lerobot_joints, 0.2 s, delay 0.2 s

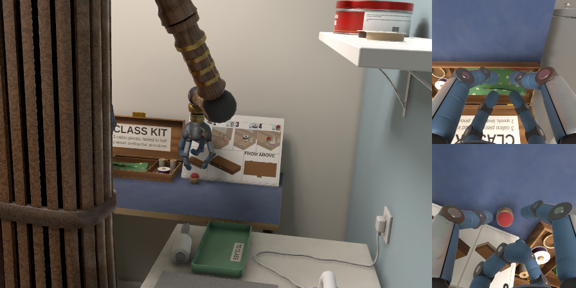R joints 46 30 -77 83 29 -90 -47, 646 -197 88, 0 0 -100, 24 97 0, 63, tips 0 -40 179, 52 0 179, 0 43 179, 26 0 113. L joints 72 34 -106 114 27 -96 4, 547 191 179, 14 1 -99, -77 63 -10, 34, tips 0 27 179, 27 0 179, 0 -27 179, -27 0 179. Torso joints 572. Base. Camera -1178 -740 673, 94 24 -25, 26 -97 4
{"right_j1.pos": 45.8, "right_j2.pos": 30.0, "right_j3.pos": -76.5, "right_j4.pos": 82.7, "right_j5.pos": 29.0, "right_j6.pos": -90.1, "right_j7.pos": -47.2, "right_grip.pos": 32, "right_thumb_x.pos": 0.0, "right_thumb_y.pos": -40.2, "right_thumb_z.pos": 178.7, "right_index_x.pos": 51.9, "right_index_y.pos": 0.1, "right_index_z.pos": 178.5, "right_middle_x.pos": 0.2, "right_middle_y.pos": 42.8, "right_middle_z.pos": 179.2, "right_ring_x.pos": 25.9, "right_ring_y.pos": -0.1, "right_ring_z.pos": 113.2, "left_j1.pos": 72.1, "left_j2.pos": 33.9, "left_j3.pos": -105.5, "left_j4.pos": 113.9, "left_j5.pos": 27.2, "left_j6.pos": -96.1, "left_j7.pos": 4.1, "left_grip.pos": 18, "left_thumb_x.pos": 0.0, "left_thumb_y.pos": 26.9, "left_thumb_z.pos": 178.7, "left_index_x.pos": 26.9, "left_index_y.pos": 0.2, "left_index_z.pos": 178.7, "left_middle_x.pos": 0.0, "left_middle_y.pos": -27.1, "left_middle_z.pos": 178.8, "left_ring_x.pos": -27.1, "left_ring_y.pos": -0.1, "left_ring_z.pos": 178.8, "t1.pos": 572.0, "forward.pos": 0.0, "left.pos": 0.0, "turn_left.pos": 0.0}

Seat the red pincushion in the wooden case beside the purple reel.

{"right_j1.pos": 43.6, "right_j2.pos": 29.3, "right_j3.pos": -76.1, "right_j4.pos": 76.8, "right_j5.pos": 28.5, "right_j6.pos": -85.0, "right_j7.pos": -48.3, "right_grip.pos": 32, "right_thumb_x.pos": 0.0, "right_thumb_y.pos": -40.7, "right_thumb_z.pos": 178.7, "right_index_x.pos": 52.0, "right_index_y.pos": 0.1, "right_index_z.pos": 178.4, "right_middle_x.pos": 0.3, "right_middle_y.pos": 42.6, "right_middle_z.pos": 179.2, "right_ring_x.pos": 25.8, "right_ring_y.pos": -0.1, "right_ring_z.pos": 113.2, "left_j1.pos": 72.1, "left_j2.pos": 33.9, "left_j3.pos": -105.5, "left_j4.pos": 113.9, "left_j5.pos": 27.2, "left_j6.pos": -96.1, "left_j7.pos": 4.1, "left_grip.pos": 17, "left_thumb_x.pos": 0.0, "left_thumb_y.pos": 26.8, "left_thumb_z.pos": 178.7, "left_index_x.pos": 26.8, "left_index_y.pos": 0.2, "left_index_z.pos": 178.7, "left_middle_x.pos": 0.0, "left_middle_y.pos": -27.0, "left_middle_z.pos": 178.8, "left_ring_x.pos": -27.8, "left_ring_y.pos": -0.1, "left_ring_z.pos": 178.8, "t1.pos": 572.0, "forward.pos": 0.1, "left.pos": 0.0, "turn_left.pos": 0.0}
